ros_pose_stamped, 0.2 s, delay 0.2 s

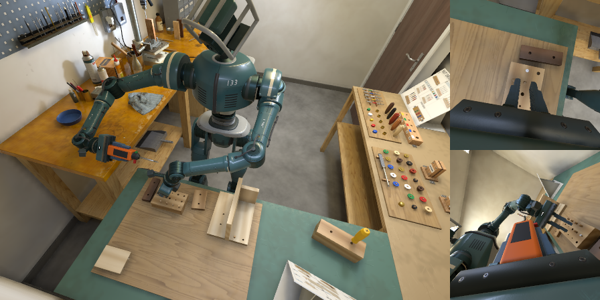R 419 -301 269, 1 100 -1, 63 -2 -77, 42. L 455 -148 98, 1 -42 -91, -100 0 -1, 20. Base. Camera 907 216 978, -66 -14 -74, -26 96 5
right_pose: {position: {x: 0.4189, y: -0.3014, z: 0.2695}, orientation: {x: -0.671, y: -0.237, z: -0.240, w: 0.661}}
right_gripper: {position: 0.0418}
left_pose: {position: {x: 0.4548, y: -0.1478, z: 0.0984}, orientation: {x: 0.689, y: -0.693, z: 0.155, w: 0.147}}
left_gripper: {position: 0.0202}
base: {forward: 0.0000, left: 0.0000, turn_left: 0.000}

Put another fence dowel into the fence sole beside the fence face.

right_pose: {position: {x: 0.4187, y: -0.3013, z: 0.2702}, orientation: {x: -0.671, y: -0.237, z: -0.240, w: 0.661}}
right_gripper: {position: 0.0318}
left_pose: {position: {x: 0.4523, y: -0.1486, z: 0.0828}, orientation: {x: 0.689, y: -0.693, z: 0.155, w: 0.147}}
base: {forward: 0.0001, left: 0.0002, turn_left: 0.000}
